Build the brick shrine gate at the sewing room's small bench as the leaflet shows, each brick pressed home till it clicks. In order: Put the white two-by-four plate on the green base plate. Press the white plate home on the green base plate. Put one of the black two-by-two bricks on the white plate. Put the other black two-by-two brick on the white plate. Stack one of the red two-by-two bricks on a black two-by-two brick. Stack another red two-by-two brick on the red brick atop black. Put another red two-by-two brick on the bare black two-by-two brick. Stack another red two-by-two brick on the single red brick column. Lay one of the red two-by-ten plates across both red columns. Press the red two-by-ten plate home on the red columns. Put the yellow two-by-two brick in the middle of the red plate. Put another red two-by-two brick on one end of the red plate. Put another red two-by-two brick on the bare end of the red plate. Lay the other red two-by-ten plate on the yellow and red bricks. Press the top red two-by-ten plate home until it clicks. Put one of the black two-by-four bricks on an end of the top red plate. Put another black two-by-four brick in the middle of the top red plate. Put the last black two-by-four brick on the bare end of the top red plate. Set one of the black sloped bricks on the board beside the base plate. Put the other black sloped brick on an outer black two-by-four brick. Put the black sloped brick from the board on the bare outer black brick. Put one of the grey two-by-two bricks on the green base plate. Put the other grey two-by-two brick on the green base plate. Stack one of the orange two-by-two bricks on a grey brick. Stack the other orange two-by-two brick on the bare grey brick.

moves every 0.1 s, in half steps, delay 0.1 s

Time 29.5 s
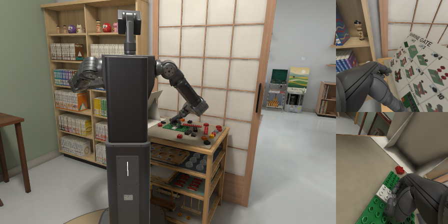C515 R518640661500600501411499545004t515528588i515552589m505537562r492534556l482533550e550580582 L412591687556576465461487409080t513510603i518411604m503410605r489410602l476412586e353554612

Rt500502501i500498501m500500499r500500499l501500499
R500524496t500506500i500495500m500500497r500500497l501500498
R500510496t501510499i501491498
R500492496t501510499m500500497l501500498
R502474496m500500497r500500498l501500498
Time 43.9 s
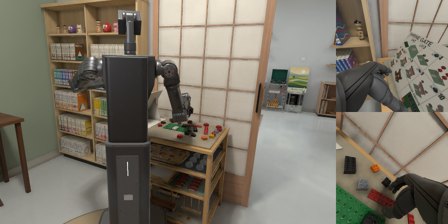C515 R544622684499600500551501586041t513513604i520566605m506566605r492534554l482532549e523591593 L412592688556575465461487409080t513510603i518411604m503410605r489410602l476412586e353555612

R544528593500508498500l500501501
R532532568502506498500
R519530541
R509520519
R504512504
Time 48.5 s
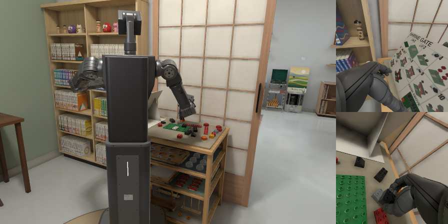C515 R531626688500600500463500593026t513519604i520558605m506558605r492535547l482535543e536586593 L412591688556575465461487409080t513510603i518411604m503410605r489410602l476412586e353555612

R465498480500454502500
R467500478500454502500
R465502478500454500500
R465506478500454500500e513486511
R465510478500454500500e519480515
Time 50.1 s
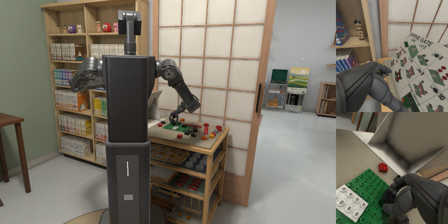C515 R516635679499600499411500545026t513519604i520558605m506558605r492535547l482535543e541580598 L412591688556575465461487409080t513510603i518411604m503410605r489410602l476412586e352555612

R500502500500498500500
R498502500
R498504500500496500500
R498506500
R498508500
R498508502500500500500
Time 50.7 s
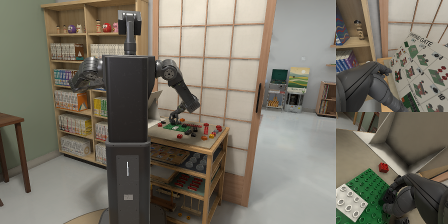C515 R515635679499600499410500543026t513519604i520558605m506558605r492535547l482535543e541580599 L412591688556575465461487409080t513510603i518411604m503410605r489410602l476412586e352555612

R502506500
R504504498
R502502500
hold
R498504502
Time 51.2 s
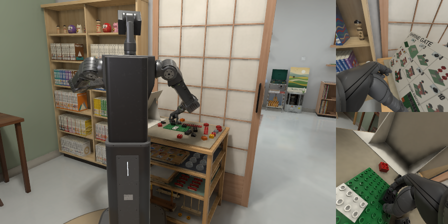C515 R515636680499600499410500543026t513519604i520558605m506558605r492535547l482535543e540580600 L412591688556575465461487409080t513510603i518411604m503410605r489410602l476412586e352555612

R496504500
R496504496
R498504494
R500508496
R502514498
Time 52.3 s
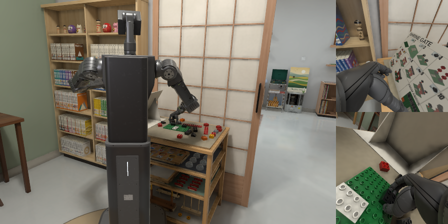C515 R515637679499600500410500544026t513519604i520558605m506558604r491536547l482535543e539580600 L412591688556575465461487409080t513510603i518411604m503410605r489410602l476412586e353555612

R500498498
hold
hold
hold
hold
hold
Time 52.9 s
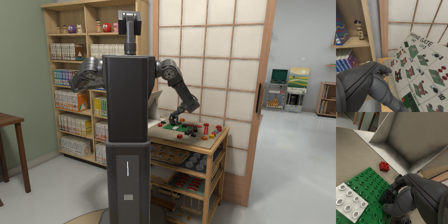C515 R515637679499600499410500543026t513519604i520558605m506558605r491536547l482535542e540580599 L412591688556575465461487409080t513510603i518411604m503410605r489410602l476412586e352555612

hold
R500498500
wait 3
Rt501517495i499492498m499493498
Rt500506499i500497500m500498500
Rt500499500i500501500m500501500
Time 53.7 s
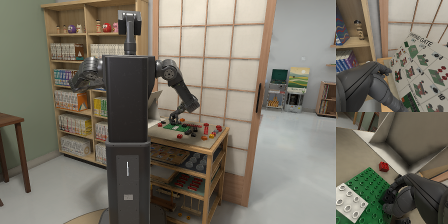C515 R515636680499600499410500543027t513519604i520558605m506558605r491536547l482535542e540580600 L412591688556575465461487409080t513510603i518411604m503410605r489410602l476412586e352555612

R498502498t500499500i500501500
Rt500498500i500502500m500502500
Rt500498500i500502500m500502500
hold
Rr500500501l500500501
R500498498t500498500i500503500m500503500r500499504l500499503
R500486498t500497500i500504500m500504500r500499503l501498503
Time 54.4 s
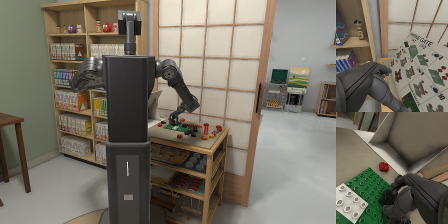C515 R515637679499600499410500543034t513515604i520562605m506562605r491536547l481535543e540580599 L412591688556575465461487409080t513510603i518411604m503410605r489410602l476412586e352555612

R503472492m499504500r500498505l500499503
R506454468r500500503l500500502
R508440438r500501503l500500501e568478442
R512442405r500500502l501500501e586468415
R516452381l501500501
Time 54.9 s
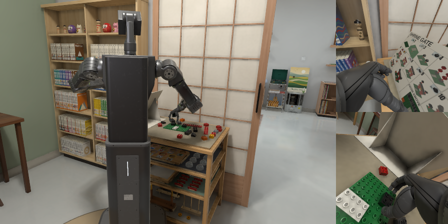C515 R516628673500600500410500544041t513513604i520565605m505566605r491535553l481533547e550577590 L412592688556575465461487409080t513510603i518411604m503410605r489410602l476412586e352555612

R517466367l500500501
R517474363r500500501l500500501
R517482361l500500501
R515488359l500500501
R515496359500498500500r500499501e540434382
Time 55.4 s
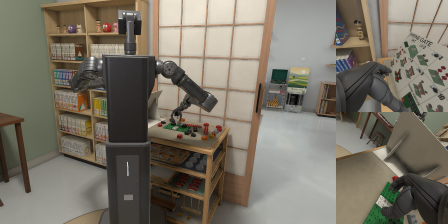C515 R521621645500600500410500544041t513513604i520565605m505566605r491534555l482533548e566566564 L412591688556575465461487409080t513510603i518411604m503410605r489410602l476412586e353554612

R515504361l501500501e518448379
R516520369e494470379
R515532385e481482393
R511540423
R507540458l500499501
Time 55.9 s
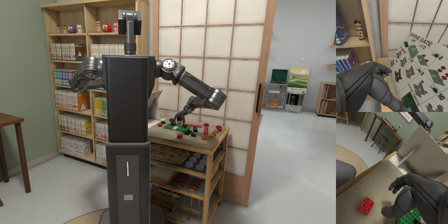C515 R524623617499600501410499543041t513512604i520565605m505566605r491534556l482533549e565560540 L412591688556575465461487409080t513510603i518411604m503410605r489410602l476412586e353554612

R503530484
hold
hold
hold
hold
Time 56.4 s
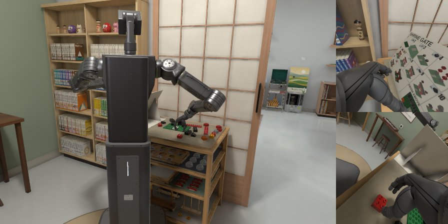C515 R525628614500600500410500543041t513512604i520565605m505566605r491533556l482532550e564561539 L412591688555575465461487409080t513510603i518411604m503410605r489410602l476412586e353554612

R500512500
R500522500
R500540500
R500552498
R500550498
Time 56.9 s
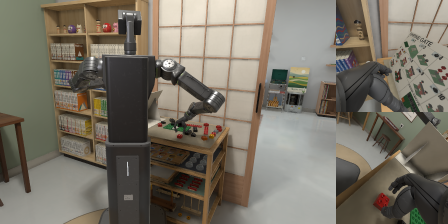C515 R525633614500600500410500543041t513512604i520565605m505566605r491533556l482532550e563564540 L412591688555576465461487409080t513510603i518411604m503410605r489410602l476412586e353554612

R500538498
R500522498
hold
hold
Rt500503500i500497500m500497500
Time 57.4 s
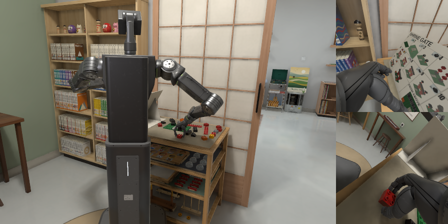C515 R525638614500600500410500543041t513513604i520565605m505566605r491533556l482532550e562566541 L412591688555576465461487409080t513510603i518411604m503410605r489410602l476412586e353554612

Rt500505500i500495500m500495500
Rt500505500i500495500m500495500
Rt500504500i500494500m500495500
Rt500504500i500494500m500495500
Rt500499500i499496500m500495500
Rt500504499i499497499m500499499
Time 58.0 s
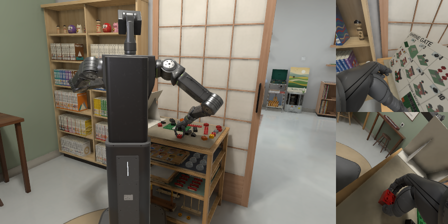C515 R525638614500600500410500543029t513517605i521558606m505559605r491533556l482532550e562566541 L412591688556575465461487409080t513510603i518411604m503410605r489410602l476412586e353554612

Rt501514497i499494498m500496498r500500498l500501498
Rt502523494i499491497m500493497l501500498
Rt502523493i499489497m500491497r500500497l501500498
R500500500t502522494i498488497m500490497l501500498
R500490502r500500498
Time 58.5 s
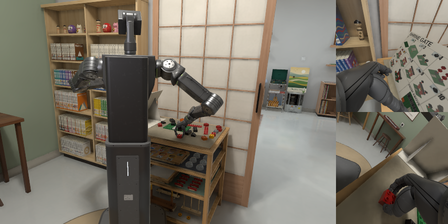C515 R525638614500600500410500543026t513519604i520558605m505558605r492533553l482533548e562566541 L412591688555575465461487409080t513510603i518411604m503410605r489410602l476412586e353554612

R497478510r500500498l500500498
R494462536r500500498l500500498
R492454564
R488452593t502522493r500500498l500501498
R485458611
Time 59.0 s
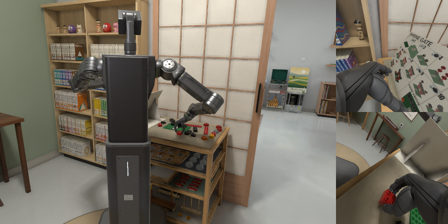C515 R524631622500600500410500543026t513519604i519558605m506558605r492533551l482533545e564566548 L412591688555576465461487409080t513510603i518411604m503410605r489410602l476412586e353554612

R482468621500502500500
R482474625m499490496r500501498l500501499
R482482627
R482488627
R482494629502502502500
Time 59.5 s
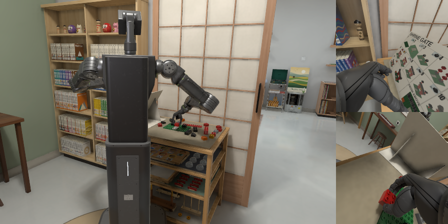C515 R520625649500600499410500544026t513519604i519558605m505558605r492534548l482535543e560573573 L412591688555576465461487409080t513510603i518411604m503410605r489410602l476412586e353554612

R482500629
R482510621502502500500
R483520605r500501499
R487526575
R491526544
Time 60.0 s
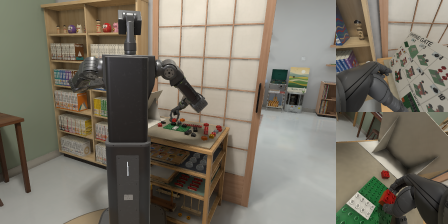C515 R516627675499600499410500545026t513519604i519558605m505558605r492535547l482535543e547577596 L412592688555576465461487409080t513510603i518411604m503410605r489410602l476412586e353554612

R495520518
Rr500501500
R500506500
hold
hold
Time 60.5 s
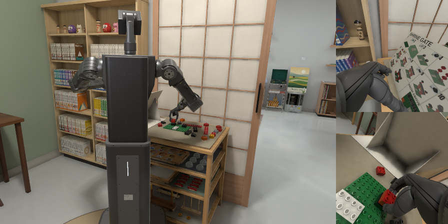C515 R516630679499600500410500545026t513519604i519558605m505558605r492536547l482535543e545577598 L412591688556576465461487409080t513510603i518411604m503410605r489410602l476412586e352554612

hold
R498502498
R498504498
R498508500
R498510500
R498508502
R500506500
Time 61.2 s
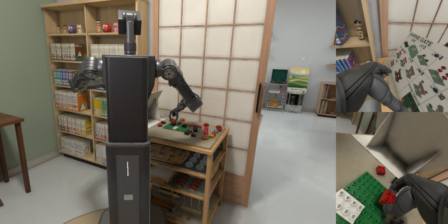C515 R515631679499600500410500545026t513519604i519558605m505558605r492536547l482535543e544578598 L412591688556575465461487409080t513510603i518411604m503410605r489410602l476412586e353554612

R502504498
R502504500
R500504502t501522494i500488497
R498504502
R496504500
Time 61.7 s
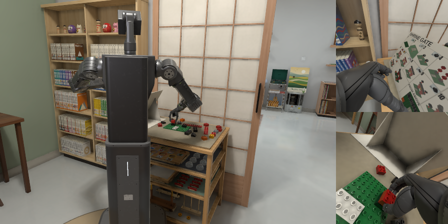C515 R515631680499600500411500545026t513519604i521557605m505558605r492536547l482535543e543578599 L412591688556575465461487409080t513510603i518411604m503410605r489410602l476412586e353554612

R496504496
R498506494
R500510496500500502500
R502514498
R500518498
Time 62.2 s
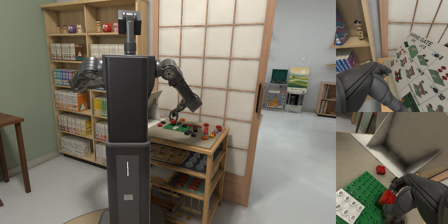C515 R515631679499600500411499545026t513518604i521557605m505557604r492536547l482535543e543578599 L412591688556575465461487409080t513510603i518411604m503410605r489410602l476412586e353554612

R500522498
hold
R500514498
R500508498
R500500498
R500500498
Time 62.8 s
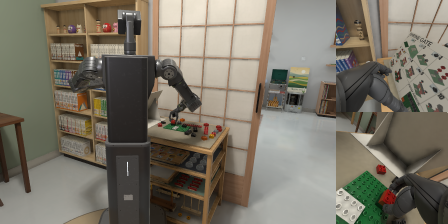C515 R515632679499600500411499545026t513518604i521557605m505557604r492536547l482535543e543578599 L412591688556575465461487409080t513510603i518411604m503410605r489410602l476412586e353555612

R500500498
R500500498500500500500
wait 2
Rt501517496i498492498m500493498
Rt500506499i499497499m500498499
Rt500499500i500501500m500501500
Rt500499500i501501500m500501500
Rt500498500i501502500m500501500
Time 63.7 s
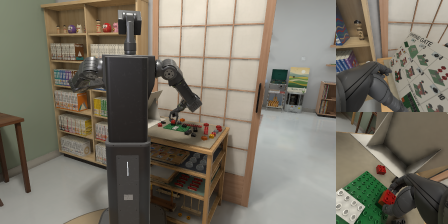C515 R515632679499600499411499545030t513517605i521559606m505559605r492536547l482535543e543578599 L412591688556575465461487409080t513510603i518411604m503410605r489410602l476412586e352554612

Rt500498500i500502500m500502500
Ri500502500
Ri500503500r500499501l500500501
R500500498t500499500i499504500m500503500r500499504l500499503
R498488498t500497500i499505500m500505500r500499503
R496472498500502500500r500499505l501498503
R486450497500512500500l501499503
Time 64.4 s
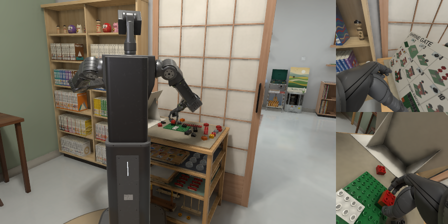C515 R515630679499600499411499545040t513513605i520566606m505565605r492534551l482533546e544578598 L412591688556575465461487409080t513510603i518411604m503410605r489410602l476412586e353554612

R474436494500522500500r500500504l501499502
R460444491500534500500r500500502
R452462491500542500500r500500502l500500501
R446484491500546500500l500500501
R444496490502546500500e477528479
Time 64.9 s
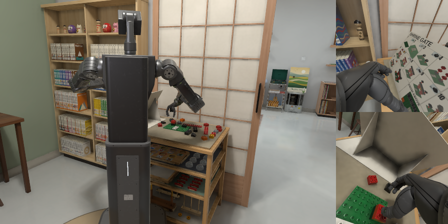C515 R507620678500600500425500566042t513512605i520566606m505566605r492534555l482532549e546579593 L412591688556575465461487409080t513510603i518411604m503410605r489410602l476412586e353554612

R444506490502546500500l500500501
R446512491500548500500
R446518491500548500500
R446522491500548500500
R448528491502546500500
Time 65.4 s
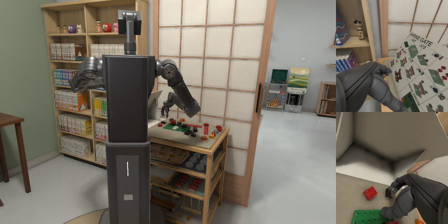C515 R495622676500600500453500588042t513512605i520566606m505566605r492534556l482532550e538587589 L412591688556575465461487409080t513510603i518411604m503410605r489410602l476412586e353554612

R452530491502542500500
R462530494500532500500
R474526494500520500500
R488518497500510500500
hold
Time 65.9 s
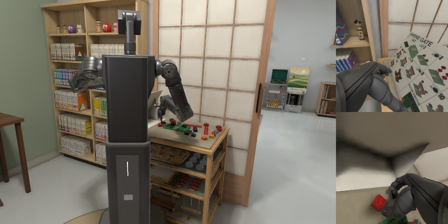C515 R488628675500600500473500596042t513512605i520566606m505566605r492534556l482532550e528592586 L412592688556575465461487409080t513510603i518411604m503410605r489410602l476412586e353554612

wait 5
R502502498
hold
hold
R500502498
hold
hold
R500510498
R500522498
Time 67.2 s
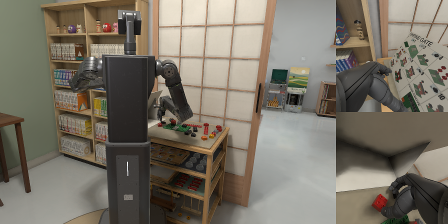C515 R488628675500600500474500596042t513512605i520566606m505566605r492534556l482532550e528592586 L412591688556575465461487409080t513510603i518411604m503410605r489410602l476412586e353554612

R500540498
R500552498
R500548498
R500536498
R500522498
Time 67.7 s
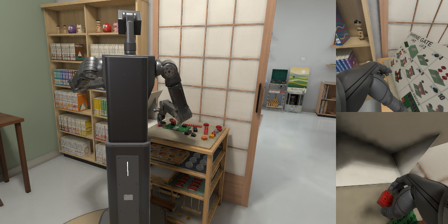C515 R488637675500600500474500596042t513512605i520566606m505566605r492534556l482532550e526593585 L412592688556575465461487409080t513510603i518411604m503410605r489410602l476412586e353554612

hold
hold
Rt500503500i500497500m500498500
Rt500505500i500495500m500495500
Rt500505500i500494500
Rt500505500i500494500m500495500
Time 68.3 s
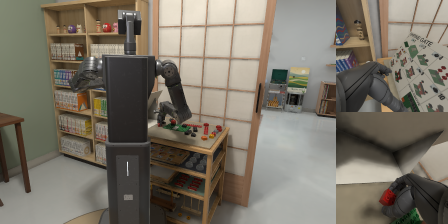C515 R488638675500600500474500596033t513516605i520562606m505562605r492534556l482532550e526593584 L412592688556575465461487409080t513510603i518411604m503410605r489410602l476412586e353554612

Rt500504500i500494500m500495500
Rt500504500i500493500m500495500
Ri499497499m500499500
Rt501513497i499494498m500496498r500500498l500501499
Rt502522494i498491497m500493497l501500498
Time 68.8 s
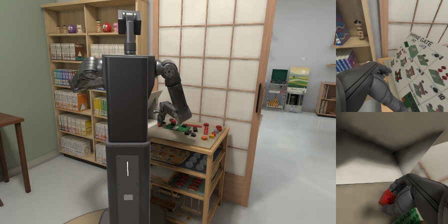C515 R488638675500600500474500596028t512518605i520558606m505559605r492534555l482533550e526593584 L412592688556575465461487409080t513510603i518411604m503410605r489410602l476412586e353554612

Rt502524493i499489497m500491497r500500497l501500498
R502500500t502523493i498487497m499489497l501500498
R502490500500502500500i498486496r500500498l500500498
R506478500500504500500m499489496r500500498l500500498
R518460501500514500500i499487496r500500498l500500498
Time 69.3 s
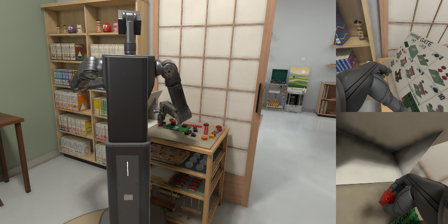C515 R488637675500600500475500597026t512519604i519558606m505558605r492534552l483533546e526593585 L412592688556575465461487409080t513510603i518411604m503410605r489410602l476412586e353554612

R532446502500524500500
R544440503500532500500r499500498l500500498
R550442505500538500500
R556450506500542500500r500501498l500501499
R556456506500542500500
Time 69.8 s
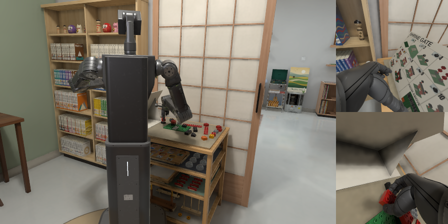C515 R497625676499600500498500600026t512519605i520557606m505558605r492534549l482533544e527593584 L412591688556575465461487409080t513510603i518411604m503410605r489410602l476412586e353554612

R556464506500542500500
R556472506500542498500
R556482506500544498500r499501499l500501499
R556492506502542500500
R550512505502538500500
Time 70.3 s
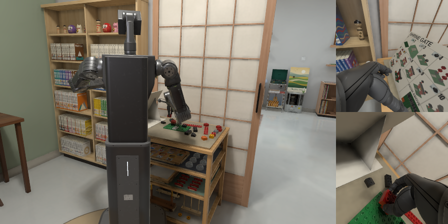C515 R509619678499600500530500595026t512519605i520557605m505558605r491535548l482535543e525593585 L412591688556575465461487409080t513510603i518411604m503410605r489410602l476412586e353554612

R544528505500534500500
R530538502500522498500
R516534501500512498500
R506524498
hold
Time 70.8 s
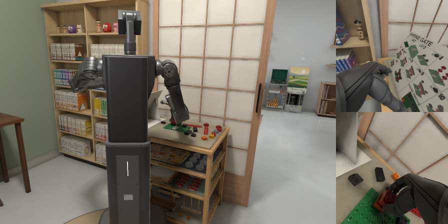C515 R515625679500600500545500589026t512519605i520557605m505558605r491535548l482535543e523594585 L412592688556575465461487409080t513510603i518411604m503410605r489410602l476412586e353554612

hold
hold
R500502500500502500500
R498502500500504500500
R498504500
R500508500
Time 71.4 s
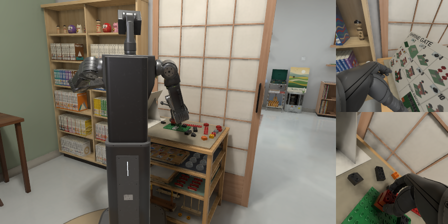C515 R515625679500600500546500589026t512519605i520557605m505558605r491535548l482535543e522594585 L412592688556575465461487409080t513510603i518411604m503410605r489410602l476412586e353554612

R502510500
R504510500
R504506498
R504504496
R504504498
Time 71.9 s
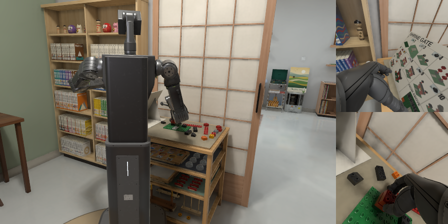C515 R516626679500600501546500589026t512519605i520557605m505558605r491535548l482535543e522594585 L412591688556575465461487409080t513510603i518411604m503410605r489410602l476412586e353554612

R502504502
R498504502
R496504500
R496504496
R498504494
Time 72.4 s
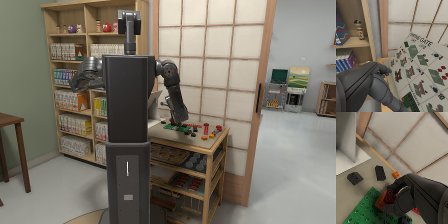C515 R516627680500600500546500589026t512519605i520557605m505558605r491535548l482535543e522594585 L412591688556575465461487409080t513510603i518411604m503410605r489410602l476412586e353554612

R500510494
R502514496
R502518498
R500522498498500500500
hold
